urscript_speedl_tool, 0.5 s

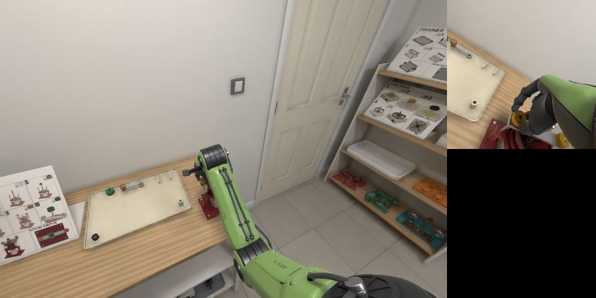R -80 531 500, 0 100 2, -33 -2 94, 1, tips 0 35 124, 30 58 124, 7 45 70, -10 42 62. Base. Camera 1581, 0 61 80, 100 0 0

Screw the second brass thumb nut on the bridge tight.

speedl(in_tool([0.000, 0.000, 0.000, 0.00, 0.00, 0.00]), a=5)
rq_move(255)
set_thumb([0.018, 0.002, -0.001])
set_index([-0.008, -0.005, -0.001])
set_middle([0.000, 0.000, 0.000])
set_ring([0.000, 0.000, 0.000])
set_base([0.000, 0.000, 0.000])
